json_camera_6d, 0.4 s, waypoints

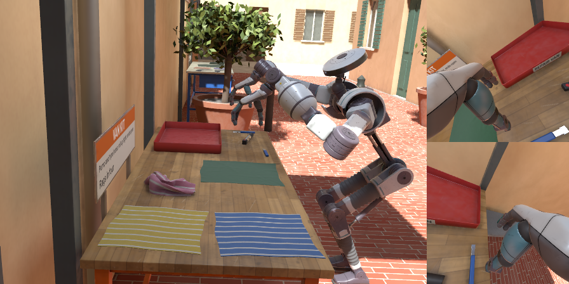R 167 -233 2595, -5 97 25, -89 -16 43, 101, tips 22 -2 153, 30 118 156, 6 120 154. L 171 -100 2106, -5 97 25, 100 5 1, 105, tips 22 4 153, 30 -121 155, 6 -122 155. Base. Camera 1459, 4 -97 -26
{"right": {"position": [0.167, -0.233, 2.595], "rotation": [-0.454, 0.206, -0.867, -0.890, -0.156, 0.429], "gripper": 0.101, "thumb": [0.022, -0.002, 0.153], "index": [0.030, 0.118, 0.156], "middle": [0.006, 0.120, 0.154]}, "left": {"position": [0.171, -0.100, 2.106], "rotation": [0.005, -0.255, 0.967, 0.999, 0.045, 0.006], "gripper": 0.105, "thumb": [0.022, 0.004, 0.153], "index": [0.030, -0.121, 0.155], "middle": [0.006, -0.122, 0.155]}, "base": [0.000, 0.000, 0.000]}

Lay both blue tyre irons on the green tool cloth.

{"right": {"position": [0.174, -0.209, 2.596], "rotation": [-0.652, 0.169, -0.739, -0.756, -0.207, 0.621], "gripper": 0.092, "thumb": [0.022, 0.003, 0.153], "index": [0.030, 0.115, 0.155], "middle": [0.006, 0.116, 0.154]}, "left": {"position": [0.191, -0.080, 2.119], "rotation": [0.005, -0.257, 0.967, 0.999, 0.043, 0.006], "gripper": 0.091, "thumb": [0.021, -0.004, 0.153], "index": [0.030, -0.113, 0.155], "middle": [0.006, -0.114, 0.155]}, "base": [0.000, 0.000, 0.000]}
